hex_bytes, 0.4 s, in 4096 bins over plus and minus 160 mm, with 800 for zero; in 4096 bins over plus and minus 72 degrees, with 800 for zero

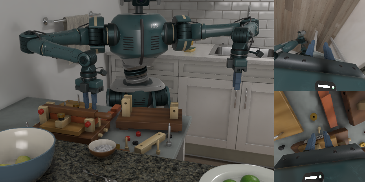R -201 464 1209, 0 100 0, 89 0 -45, 27. L 410 375 1204, 0 100 0, -14 0 -99, 29. Base. Camera 543, 0 31 95, 100 1 0

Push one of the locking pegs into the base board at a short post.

8037F6902800800800C18800800800800800800BB9800800800
